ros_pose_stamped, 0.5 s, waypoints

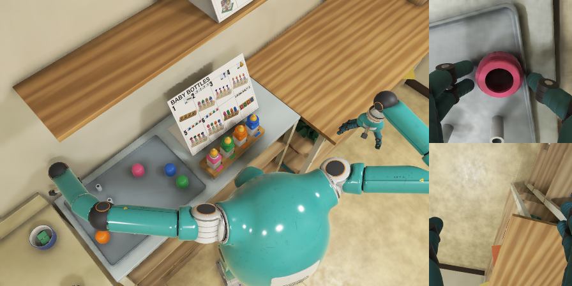R 151 -429 281, 0 0 -100, 75 66 0, 126, tips 0 -75 146, 12 74 147, -12 74 147. L 398 671 26, 0 -1 -100, 99 12 0, 59, tips 0 39 145, 12 -38 147, -12 -38 147. Base. Camera -305 346 1453, 46 -18 -87, -34 -94 2
right_pose: {position: {x: 0.1507, y: -0.4293, z: 0.2814}, orientation: {x: 0.412, y: 0.911, z: -0.001, w: 0.002}}
right_gripper: {position: 0.1261}
right_thumb: {thumb_x: 0.0000, thumb_y: -0.0749, thumb_z: 0.1456}
right_index: {index_x: 0.0115, index_y: 0.0736, index_z: 0.1467}
right_middle: {middle_x: -0.0115, middle_y: 0.0736, middle_z: 0.1467}
left_pose: {position: {x: 0.3985, y: 0.6711, z: 0.0263}, orientation: {x: 0.663, y: 0.748, z: -0.004, w: 0.002}}
left_gripper: {position: 0.0594}
left_thumb: {thumb_x: 0.0000, thumb_y: 0.0388, thumb_z: 0.1454}
left_index: {index_x: 0.0115, index_y: -0.0376, index_z: 0.1466}
left_middle: {middle_x: -0.0115, middle_y: -0.0378, middle_z: 0.1468}
base: {forward: 0.0000, left: 0.0000, turn_left: 0.000}

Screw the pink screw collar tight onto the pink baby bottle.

right_pose: {position: {x: 0.1506, y: -0.4293, z: 0.2814}, orientation: {x: 0.412, y: 0.911, z: -0.001, w: 0.003}}
left_pose: {position: {x: 0.3977, y: 0.6712, z: 0.0242}, orientation: {x: 0.663, y: 0.748, z: -0.003, w: 0.002}}
left_gripper: {position: 0.0490}
left_thumb: {thumb_x: 0.0000, thumb_y: 0.0338, thumb_z: 0.1454}
left_index: {index_x: 0.0115, index_y: -0.0326, index_z: 0.1466}
left_middle: {middle_x: -0.0115, middle_y: -0.0328, middle_z: 0.1468}
base: {forward: -0.0001, left: -0.0002, turn_left: 0.000}
